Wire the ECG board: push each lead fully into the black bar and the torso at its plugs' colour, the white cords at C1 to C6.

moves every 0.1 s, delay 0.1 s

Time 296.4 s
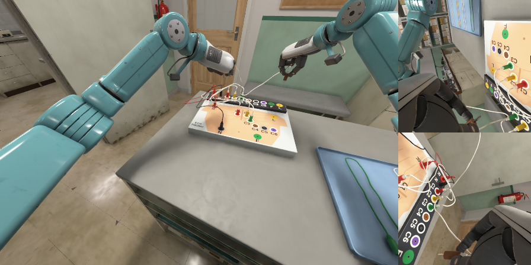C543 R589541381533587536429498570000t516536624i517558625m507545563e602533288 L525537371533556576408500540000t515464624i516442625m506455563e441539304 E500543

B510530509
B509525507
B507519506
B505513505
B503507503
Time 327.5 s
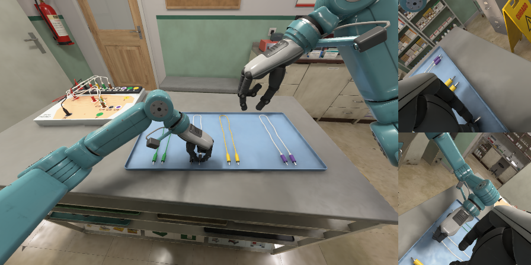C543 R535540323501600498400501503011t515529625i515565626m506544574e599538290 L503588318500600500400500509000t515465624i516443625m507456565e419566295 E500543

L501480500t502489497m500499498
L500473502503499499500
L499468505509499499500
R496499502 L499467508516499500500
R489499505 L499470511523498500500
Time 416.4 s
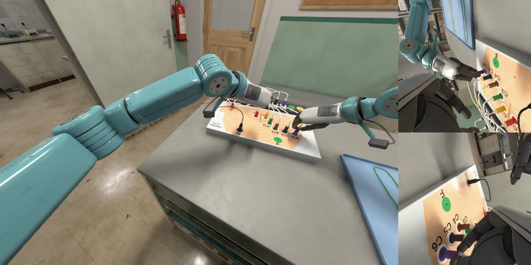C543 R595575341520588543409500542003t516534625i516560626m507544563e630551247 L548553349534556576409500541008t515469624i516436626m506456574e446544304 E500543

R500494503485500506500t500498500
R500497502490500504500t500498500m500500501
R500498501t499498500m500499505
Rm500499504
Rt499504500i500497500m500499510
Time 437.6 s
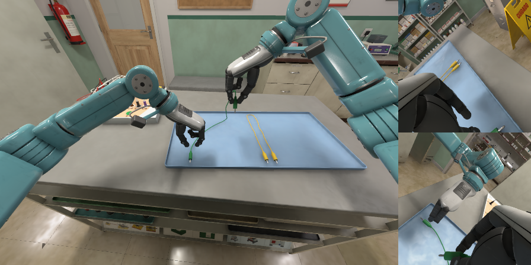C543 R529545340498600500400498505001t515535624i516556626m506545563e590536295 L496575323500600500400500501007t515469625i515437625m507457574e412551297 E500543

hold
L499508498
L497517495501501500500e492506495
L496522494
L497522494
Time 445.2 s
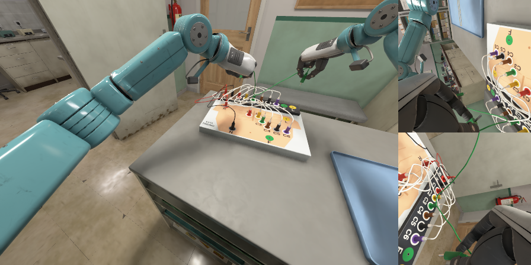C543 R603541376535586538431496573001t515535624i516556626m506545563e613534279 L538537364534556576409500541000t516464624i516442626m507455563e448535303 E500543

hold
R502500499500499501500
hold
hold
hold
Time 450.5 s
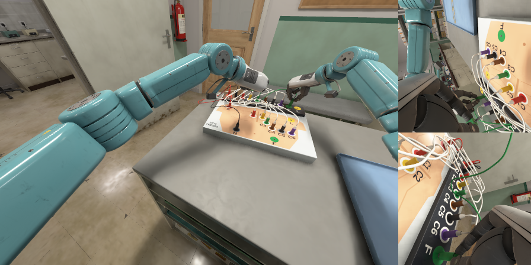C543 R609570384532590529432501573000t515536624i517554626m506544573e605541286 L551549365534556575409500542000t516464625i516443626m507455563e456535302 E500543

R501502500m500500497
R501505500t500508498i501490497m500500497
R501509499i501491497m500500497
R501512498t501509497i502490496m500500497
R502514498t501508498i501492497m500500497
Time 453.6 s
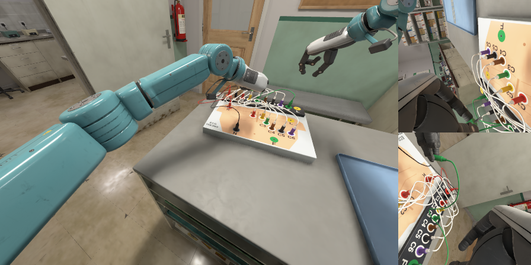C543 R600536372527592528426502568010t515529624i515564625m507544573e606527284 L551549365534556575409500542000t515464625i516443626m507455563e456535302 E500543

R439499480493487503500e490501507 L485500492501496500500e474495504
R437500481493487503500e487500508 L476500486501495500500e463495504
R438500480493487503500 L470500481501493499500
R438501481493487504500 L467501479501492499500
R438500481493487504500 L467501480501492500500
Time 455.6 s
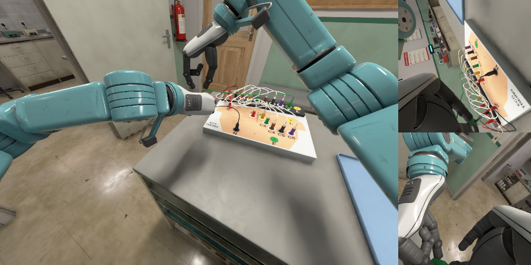C543 R502535343500600501400500503010t515529624i515565625m507544574e565525300 L503549338502550586400500503000t515464625i516443626m507455563e407537297 E500543

hold
hold
hold
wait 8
R501506500500501503500
R503512500499502505500
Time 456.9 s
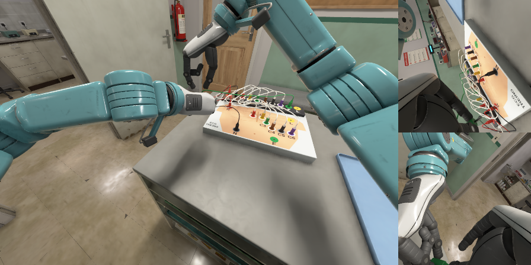C543 R502535343500600502400500504010t515529624i515565625m507544574e565525300 L503549338502550586400500503000t515464625i516443626m507455563e407537297 E500543

R505518500499504507500
R504519499499504507500
R503517499499502505500
R501513500
R499509500
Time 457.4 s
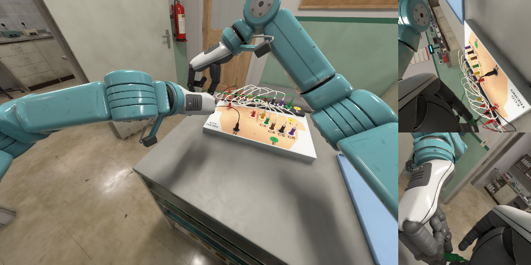C543 R504544343490599501401490508010t515529624i515565625m507544574e573536300 L503549338502550586400500503000t515464625i516443626m507455563e407537297 E500543

R499505500
R500502500
R500501500
Rt500505500i500495500
hold
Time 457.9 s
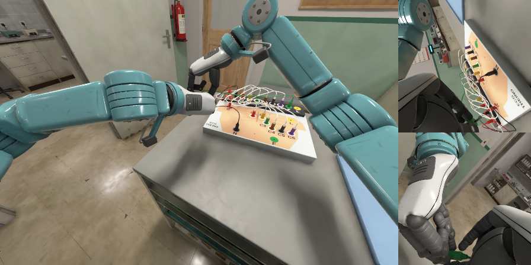C543 R504546343490599500401490508010t515529624i515564625m507544574e573538300 L503549338502550586400500503000t515464625i516443626m507455563e407537297 E500543

Ri501495500
Rt500504500i501495500 Lt503489496i502510496
Rt500504500i501495500
Rt500502500i500499500
Rt500505498i500494497
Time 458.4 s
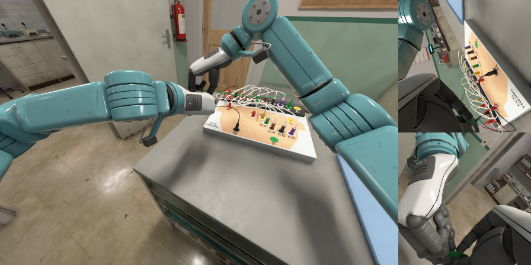C543 R503546343490599500401490508002t515534625i516559626m507544574e573538300 L503549338502550586400500503000t516464624i516442625m507455563e407537297 E500543

Rt501511496i502488495m500500497
Rt502515495i503484494
Rt501514495m500500497
Rt501514495m500500497
Rm500500497
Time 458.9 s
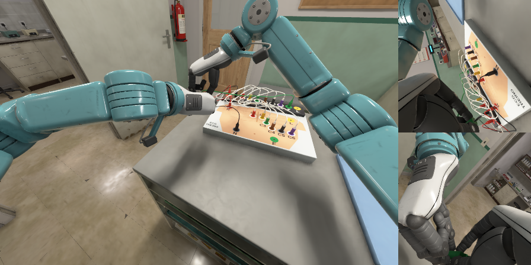C543 R503546343490599500401490508000t516536624i517557625m507544571e573538300 L503549338502550586400500503000t516464624i516442625m507455563e407537297 E500543

Rm500500497
hold
Rm500500497 Lt501490497
Lt501493498i501509497
Lt500498499i500503499
Rm500500497 Lt500501500i500499500
Lt500501500i500499500
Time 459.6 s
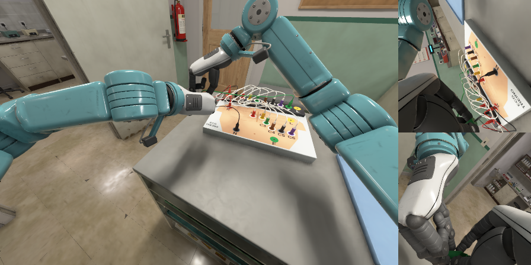C543 R503546343490599500401490508000t516536624i517557625m507544565e573538300 L503549338502550586400500503001t516465624i516442625m507455563e407537297 E500543

Lt500502500i500498500
Lt500502500i500498500
Lt501504500i500496500
hold
Lt500503500i500498500m500501503
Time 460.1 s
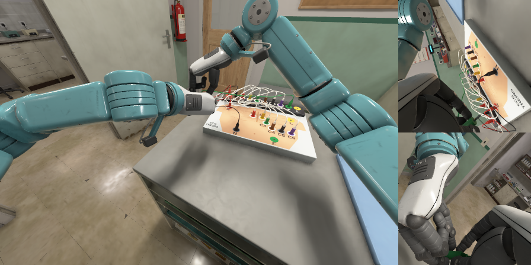C543 R504546343490599500401490508000t515536624i517557625m507544563e573538300 L503549338502550586400500503007t516468624i516437626m507455563e407537297 E500543

Li499500500m500500504
L500500499m499500505
L500497495t499500500m499500503
L500494490m500502505
L499490483
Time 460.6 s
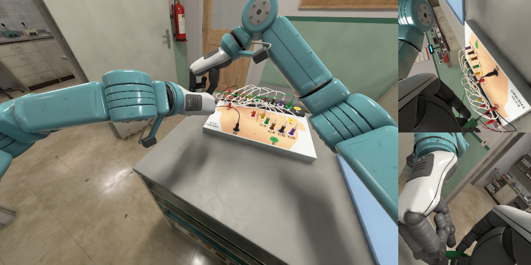C543 R504546343490599500401490508000t515536624i517557625m507544563e573538300 L503549337502550586400500503009t516470624i515436626m506456568e407537297 E500543

R501500500500501500500 L496487479m500501504
R505501499501501499500 L484489482e485488491
R511502498503502499500 L473493488m500499502e473491484
R521504497505503498500t503514495m500501500 L472496495e472498483
R531507496506505497500 L479500499m500499502
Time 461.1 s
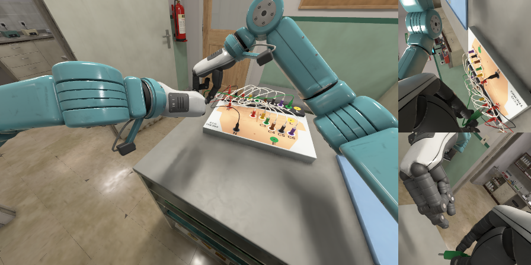C543 R507546342491600504401491510000t515536624i517557625m507544563e576539299 L495544329502550586400500503008t515470624i515436626m507457573e401532294 E500543

R542510494508506496500 L495502504499503501500
R550511492511507495500e549510480 L510504509499507501500
R556512492512508495500 L523506514499511501500
R558513491512509495500 L531508517499513501500
R559513491513509494500 L536509521498516500500
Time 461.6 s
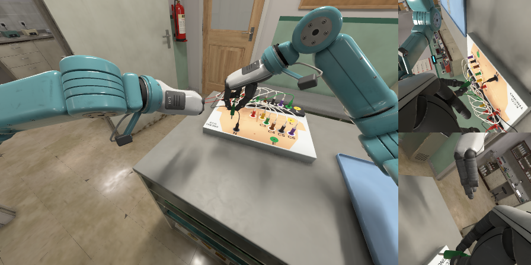C543 R532552339501597523403496522000t516536624i517557625m507545563e598544290 L498546333512551585401499514008t515470624i515437626m507457574e398534292 E500543

R559513491513509494500 L539511523498517500500
R559513492512509494500 L539510523498517500500
R558515492512509494500 L538510521498517501500
R551520493511508494500 L532507518499514500500
R540526495509506495500 L525506514499511500500
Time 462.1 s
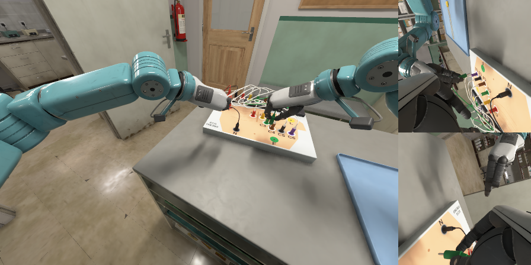C543 R564559334517589543407499538000t516536624i517557625m507545563e622549266 L519551344536555575410499543008t515470624i515437626m507457574e412535299 E500543

R522529499505504497500 L516505510499508500500
R506528502 L510503507500505500500
R499521502 L505501504500503500500
R498513501 L502500501500501500500
R499506500
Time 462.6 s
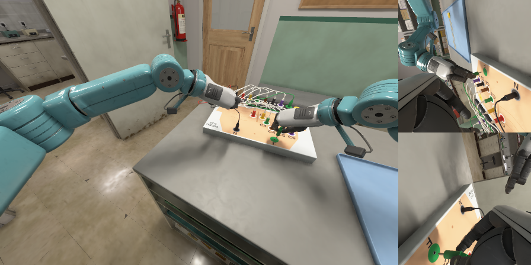C543 R572572334523585548409500542000t516536624i517557625m507545563e629551252 L527553347544556570415500553008t515470624i515437626m507457574e421537302 E500543

hold
hold
hold
R500501501503500502500
R500503501505500503500
R501504500
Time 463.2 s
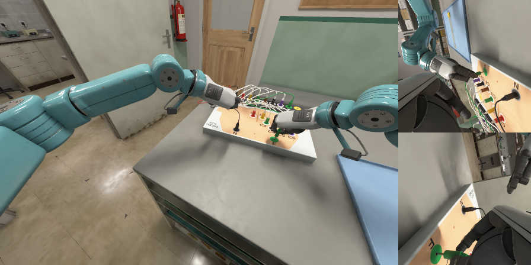C543 R571573334522584549409499542000t516536624i517557625m507545563e629551251 L527553347544556571415500553008t515470624i515437626m507457574e421537302 E500543

R500504500
R500504501
R500503500
hold
R500501500
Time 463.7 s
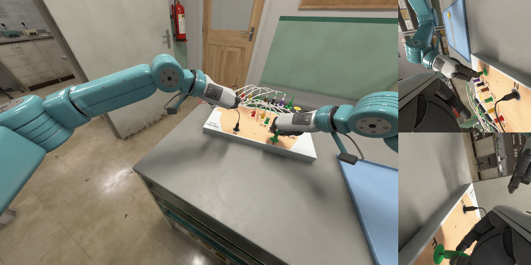C543 R571575334520583551409496542000t516536624i517557625m507545563e630551249 L526553347544556571415500553008t515470624i515437626m507457574e421537302 E500543

hold
hold
R500501500
R500502500
R500504500
R501505500
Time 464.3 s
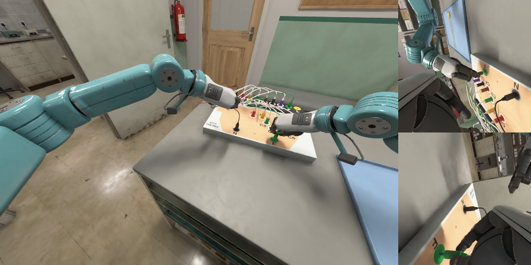C543 R571575334520583551409496542000t516536624i517557625m507545563e630551249 L526553347544556571415500553008t515470624i515437626m507457574e421537302 E500543

R501506500500500500500
hold
hold
R500503500
hold
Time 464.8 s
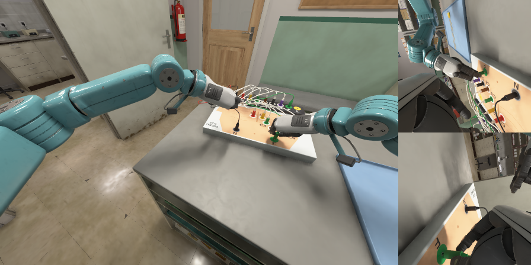C543 R571576334520583552409496542000t516536624i517557625m507545563e630552249 L526553347544556571415500553008t515470624i515437626m507457574e421537302 E500543

hold
R500501500t501507498i500492497
R501499501498500501500t501500500i500499500
R501496502492500502500t500499500i500501500
R501493503486500504500t500499500i501502500e493498518
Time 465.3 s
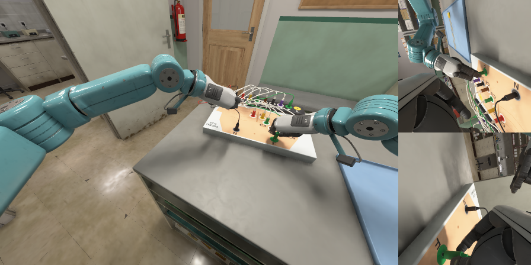C543 R571576334520584551409496542001t516535624i516558625m507545563e630552249 L526553347544556571415500553008t515470624i515437626m507457574e421537302 E500543

R500491504483499505500t500499500i500502500
R501492503483499505500
R500496501488499503500
Ri499501500m500501503
Rt499499500m500499507
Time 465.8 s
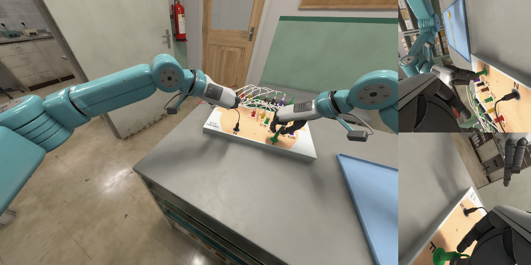C543 R571573335512595528409500541004t516533624i516560626m507545563e626551259 L526553347543556571415500553008t515470624i515437626m507457574e421537302 E500543

Rt499502500i499497500m499498511
Rt499504500i500494500
hold
Rt500504500i501494499
Rt501500500i500498499
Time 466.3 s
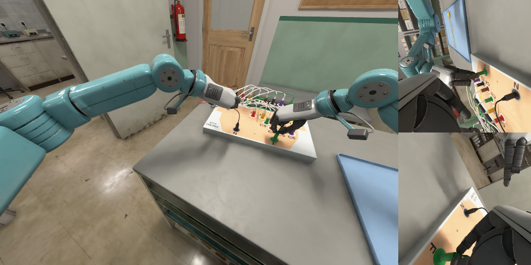C543 R571573335512595527409500541000t515536624i516557626m506543574e626551259 L526553347544556571415500553008t515470624i515437626m507457574e421537302 E500543

Rt501503499i501495498m500500499
Rt501507497i502492497m500500497
Rt501511497i502490497
Rm500500497
R500502500t500509497i501490496m501500497
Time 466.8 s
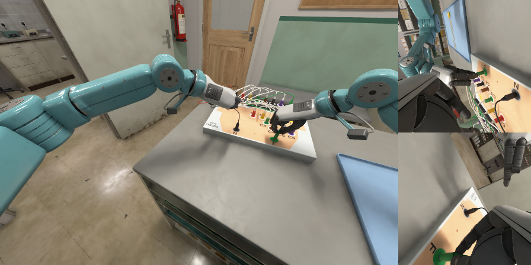C543 R571573335512595527409500541000t516537624i517555625m506543572e626551259 L526553347544556571415500553008t515470624i515437626m507457574e421537302 E500543

R501505500i501489496m501500497
R501509499t501509497m500500497
R502511499m500500497
R502513499
R502514500t502510497m500500497
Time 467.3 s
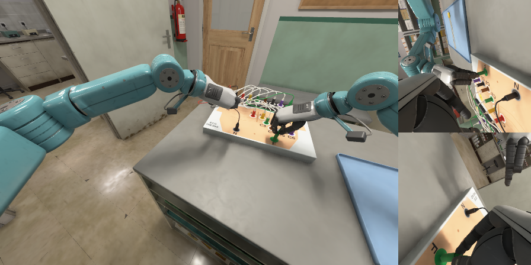C543 R571574335512595528409499541000t514537624i516554625m506543568e626552258 L527553347544556571415500553008t515470624i515437626m507457574e421537302 E500543

R501513500t502509498i502491497m500500497
R501511500t502506498i501494498m500501498
R502512500
Rm500500501
hold
hold
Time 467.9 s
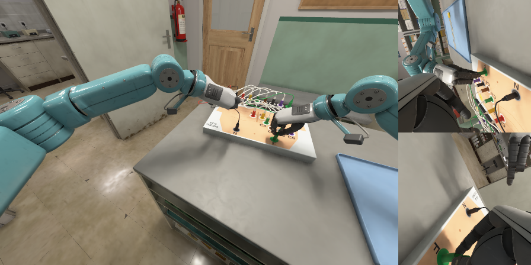C543 R571576335512595529409499541000t514536624i516554625m507544565e626552258 L527553347544556571415500553008t515470624i515437626m507457574e421537302 E500543

R502508500m500500502
R501504500t502505499i501495499m500500501
R500501501t500502500i500498500
R500498501t500499500i500500499m500500499 L500500499499500500500
R500495500t500499500i500501500 L495499494496498501500
R500492499t500498500i500502500 L490498489491495503500
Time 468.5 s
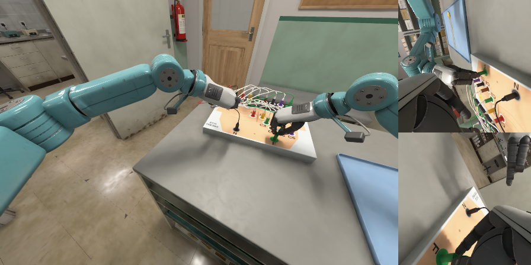C543 R571575335512595527409500541000t514535624i516555626m507544566e626552259 L526553347544556570415500553008t515470624i515437626m507457574e421537302 E500543

R499489498t500497500i500503500 L484497482485492505500e489482496
R499486498t500494500i499508500m500500501 L480497476480490506500e488479495
R499478498i499508500m500499503 L476496473477489506500
R498468497t501497500m500498504 L475495472476488506500
R496457497m500498504 L474496472476488507500
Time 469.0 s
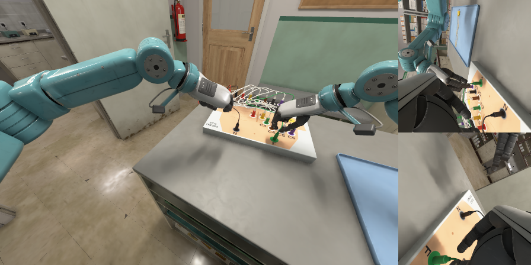C543 R571568334512595527409500541007t514530624i516562625m507544567e625550260 L517552337528578556408505539008t515470624i515437626m507457574e415529300 E500543

R493450498498498500500m500499503 L475496472475488507500
R476456494493492501500i500501500m500500502 L475497472475487507500
R458467489488485502500m500501502 L474497473476488506500t500499500i500501500e488487492
R449478485486482502500 L476498475478489506500e489491493
R448485485486482503500m500501502 L480498480481491505500e490495494
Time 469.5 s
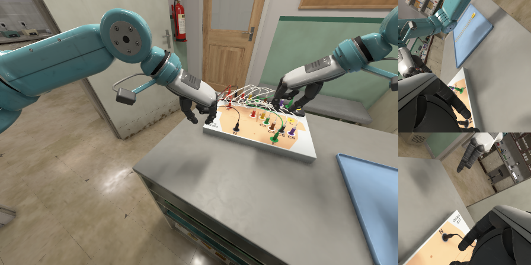C543 R561546331508598520405501531009t515529624i516565625m507542572e616542275 L502551321507597521401504514008t515470624i515437626m507457574e409522296 E500543

R456491487487485502500 L487499485486494504500
R465493490490488502500 L492499491491496502500
R475495493493491502500m499501501 L496500495496498501500
R484497495495494501500
R493499498
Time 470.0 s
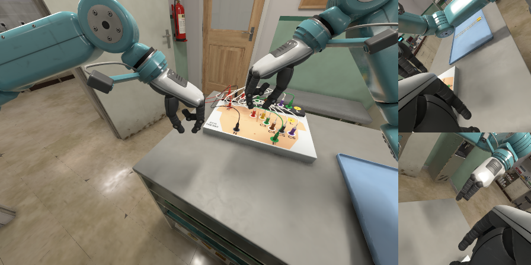C543 R539540324501600500400501505010t515529624i516565625m507543574e601538289 L495550313500600500400500503007t515469624i515437626m507457574e405521294 E500543

hold
R500500500
hold
hold
B499498499
B498494498
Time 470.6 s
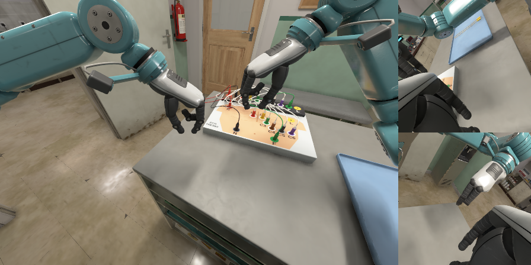C543 R537540323501600498400501503010t515529624i516565625m506544574e599538290 L495550313500600500400500503007t515469624i515437626m507457574e405521294 E500543

B495488495
B492481492
B490475490
B488469488
B486463486
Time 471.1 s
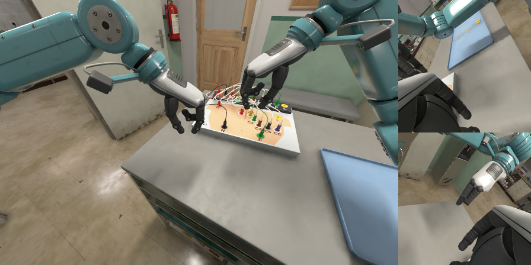C543 R537540323501600498400501503010t515529624i516565625m506544574e597538291 L495550313500600500400500503007t515469624i515437626m507457574e403521295 E500543

B483458484
B481454482
B479450480
B478446478
B477442477
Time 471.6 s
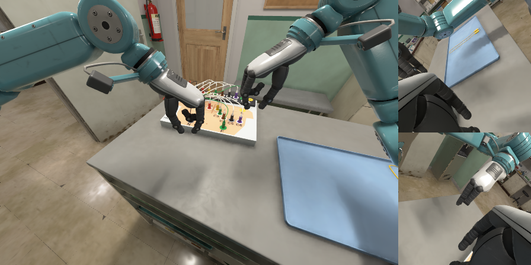C543 R537540323501600498400501503010t515529624i516565625m506544574e599538290 L495550313500600500400500503007t515469624i515437626m507457574e406521294 E500543

B476440476
B474438475
B473436474
B473435474
B473435474
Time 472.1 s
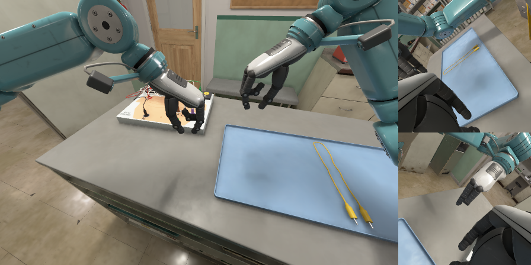C543 R537540323501600498400501503010t515529624i516565625m506544574e599538290 L495550313500600500400500503007t515469624i515437626m507457574e406521294 E500543

B474436474
B474437475
B474438475
B475440476
B477443477
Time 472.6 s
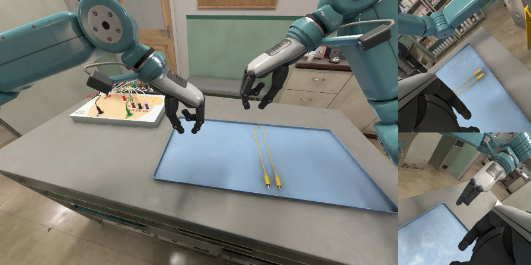C543 R537540323501600498400501503010t515529624i516565625m506544574e595538292 L495550313500600500400500503007t515469624i515437626m507457574e401521295 E500543

B479447479
B480451480
B482455482
B484460484
B486465486
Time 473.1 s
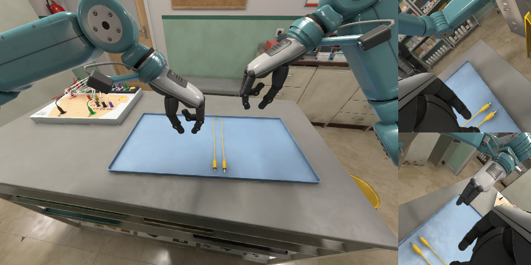C543 R537540323501600498400501503010t515529624i516565625m506544574e596538291 L495550313500600500400500503007t515469624i515437626m507457574e402521295 E500543

B488470488
B490476491
B493482493
B496489495
B498495498
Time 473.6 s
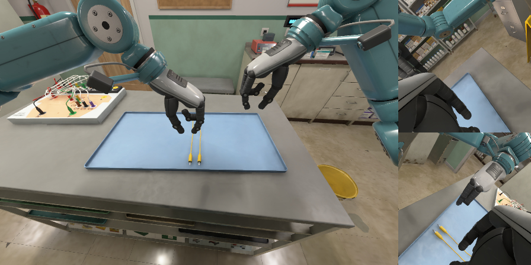C543 R537540323501600498400501503010t515529624i516565625m506544574e599538290 L495550313500600500400500503007t515469624i515437626m507457574e405521295 E500543

hold
hold
hold
hold
hold
hold
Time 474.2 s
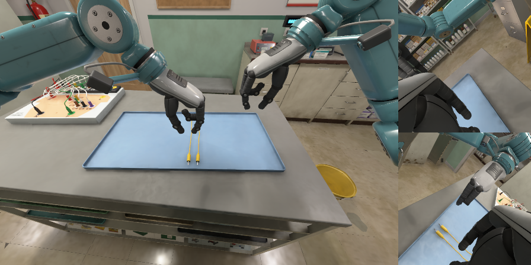C543 R537540323501600498400501503010t515529624i516565625m506544574e599538290 L495550313500600500400500503007t515469624i515437626m507457574e405521294 E500543

L502509503
L505519506500501500500
L507530510500502500500
L509537513500502500500
L510540513500502500500
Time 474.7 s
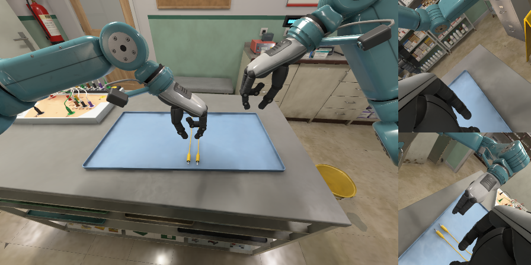C543 R537540323501600498400501503010t515529624i516565625m506544574e599538290 L497560316500600500400500505007t515469624i515437626m507457574e407525296 E500543

L509537512500502500500e509517506
L507528510e507512504
L504519507501501500500e504508502
L502510503
hold
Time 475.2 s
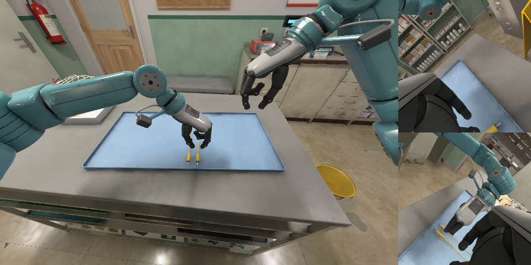C543 R537540323501600498400501503010t515529624i516565625m506544574e599538290 L501575321500600500400500507007t515469624i515437626m507457574e411533299 E500543

hold
hold
L500507497
L500516495
L500522493499500499500
L500523494
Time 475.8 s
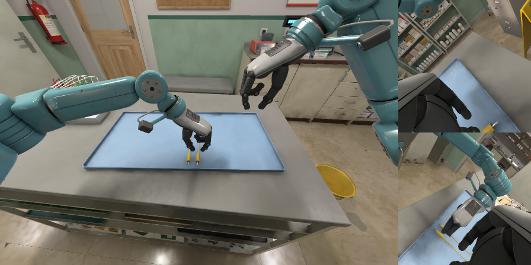C543 R537540323501600498400501503010t515529624i516565625m506544574e599538290 L501577320500600500400500507007t515469624i515437626m507457574e411535299 E500543

L500521495
L500516498
L500511500
L500506500
L500503500
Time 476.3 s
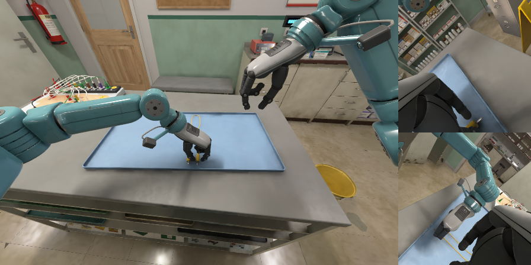C543 R537540323501600498400501503010t515529624i516565625m506544574e599538290 L501588318501600500400501507007t515469624i515437626m507457574e410541298 E500543

hold
hold
Lt500497500i501503500
Lt500495500i501506500
hold
Lt500495500i501506500
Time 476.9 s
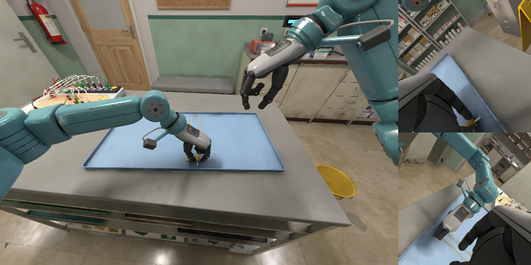C543 R537540323501600498400501503010t515529624i516565625m506544574e599538290 L501589318501600500400501507005t515468624i516439626m507457574e410541298 E500543

Lt500498499i500504499
Lt500494498i501507497m500500498
Lt501490497i502511496m500500497
Lt501489496m500500497
Lt501489496m500500497
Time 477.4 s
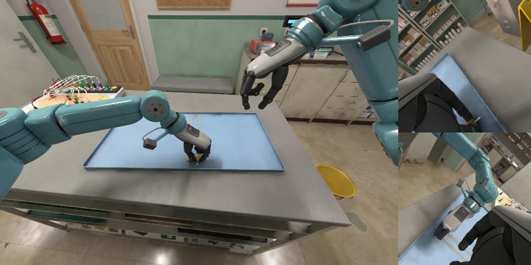C543 R537540323501600498400501503010t515529624i516565625m506544574e599538290 L501589318501600500400501507000t515465624i516443625m507456573e410541298 E500543

Li501511496m500500497
Lt501490497m500500497
Lm500500497
hold
Lm500500497
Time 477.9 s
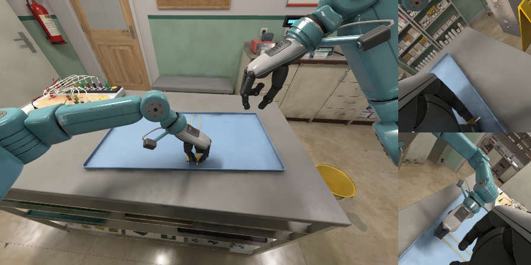C543 R537540323501600498400501503010t515529624i516565625m506544574e599538290 L501589318501600500400501507000t515464624i516443626m507456569e410541298 E500543

L500498500
L500494500m500500497
L500487500
L499480500e500486501
L500473502504500500500m500499498
